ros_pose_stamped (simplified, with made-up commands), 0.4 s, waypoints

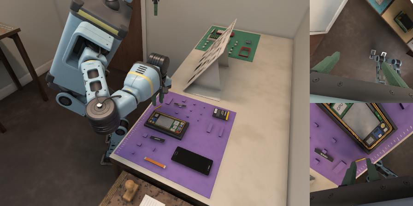R 349 -319 49, 0 1 -100, -86 -51 0, 26. L 345 429 209, 0 0 -100, 0 -100 0, 110. Base. Camera 332 -1022 689, 0 74 -68, 100 0 0
right_pose: {position: {x: 0.3491, y: -0.3193, z: 0.0495}, orientation: {x: -0.870, y: 0.494, z: 0.004, w: 0.002}}
right_gripper: {position: 0.0265}
left_pose: {position: {x: 0.3454, y: 0.4289, z: 0.2085}, orientation: {x: -1.000, y: 0.000, z: 0.000, w: 0.000}}
left_gripper: {position: 0.1100}
base: {forward: 0.0000, left: 0.0000, turn_left: 0.000}

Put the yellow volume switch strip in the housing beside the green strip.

right_pose: {position: {x: 0.3461, y: -0.3043, z: 0.0398}, orientation: {x: -0.901, y: 0.434, z: 0.002, w: 0.002}}
